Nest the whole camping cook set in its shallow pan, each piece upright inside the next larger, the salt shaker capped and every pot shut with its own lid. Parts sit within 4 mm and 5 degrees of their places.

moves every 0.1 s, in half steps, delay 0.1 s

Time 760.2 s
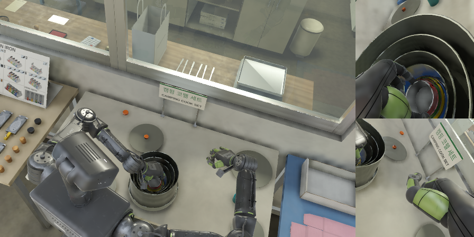C552 R573798417501600501454500589003t553588573i521583625m504628620r487580622l465619590e573757323 L504842420500600499408499462040t515492625i515418625m506456563r490458556l478458551e422781458

L497492500t500502500i500498500
L497490500t500504500i501496500
L497484500t500508500i500490500m500501503r500501502l500501501
L497480500m500500506r500503503l500502504
L497486500t500503500i500495500m500501508r500502506l500501503
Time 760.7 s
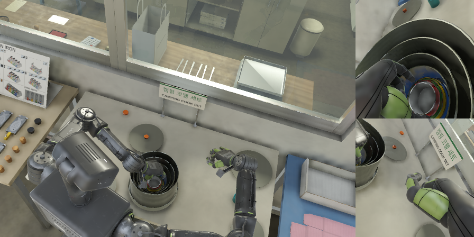C552 R573798417501600501454500589003t553588573i521583625m504628620r487580622l465619590e573757323 L504839420500600499408500462052t515499625i515408625m506456566r490459558l478459553e422779459

Lm500500506r500501504l501501505
Lm500500505r500500503l501501504
Lm500500503r500500502l501501504
L499494498t500496500i500504500m500500502r500500504
L499476498t500490501i500511501r500500502l500500501e504482505
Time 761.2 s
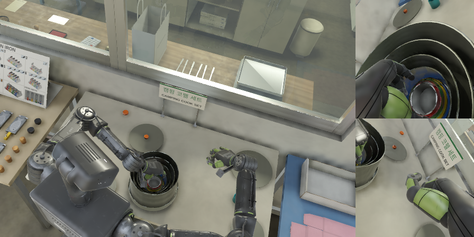C552 R573798417501600501454500589003t553588573i521583625m504628620r487580622l465619590e573757323 L504838420500600499408499462051t515499625i515408625m506457574r490460564l479461559e422779459

L497454500t500497500i500503500m500500501r500500502l500500501e503468508
L489428506t500487500i500513500m500500499r500499500l500500499e494452512
L479410512500502500500t500503499i500496499m500500501r500500501l500500501e479442516
L460410523500506500500r500500501e450440521
L440422537498510501500m500500501l500500501
